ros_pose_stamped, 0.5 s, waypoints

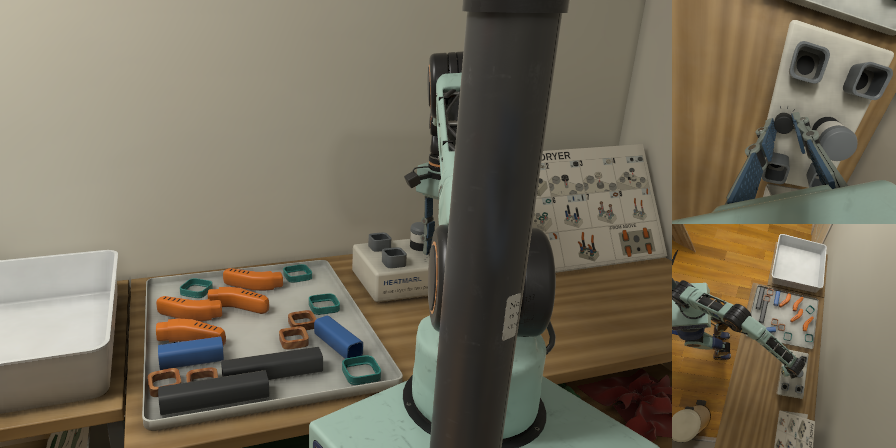R 538 -432 108, 1 0 -100, 98 21 1, 30. Base. Camera -317 415 608, 77 -52 -35, -56 -83 1
pose: {position: {x: 0.5379, y: -0.4318, z: 0.1081}, orientation: {x: 0.629, y: 0.777, z: 0.002, w: 0.005}}
gripper: {position: 0.0300}
base: {forward: 0.0000, left: 0.0000, turn_left: 0.000}

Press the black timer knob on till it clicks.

pose: {position: {x: 0.5385, y: -0.4319, z: 0.0879}, orientation: {x: 0.629, y: 0.778, z: 0.002, w: 0.006}}
gripper: {position: 0.0000}
base: {forward: -0.0001, left: 0.0002, turn_left: 0.000}
